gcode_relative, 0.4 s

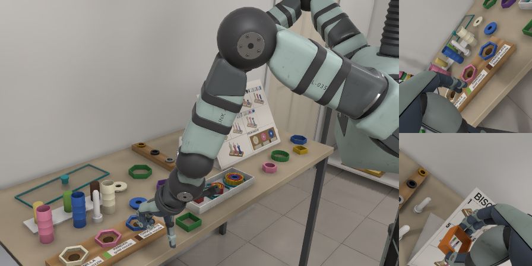R 469 -410 266, 1 1 -100, 64 -77 0, 30, tips 11 17 104, 20 60 105, 5 60 105, -8 36 47. L 500 195 146, -1 -1 -100, -86 51 0, 81, tips 12 9 104, 20 -87 105, 5 -88 105, -8 -34 55. Base. Camera 279 875 681, 19 -91 -38, -97 -22 5

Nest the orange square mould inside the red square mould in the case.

T1 G91 G1 X5.8 Y67.8 Z-62.5 A0.1 B-0.5 C7.3 S15.4
T1 M100 (thumb) 1.4 -0.2 0.2
